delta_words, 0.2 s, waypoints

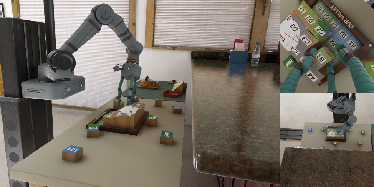R -59 295 1017, -10 90 -43, -97 0 23, 60. Base. Camera 361, 1 23 97, 100 -4 0

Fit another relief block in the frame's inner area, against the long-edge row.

R left 4 down 1 near 15 tipnear 3 B500500500
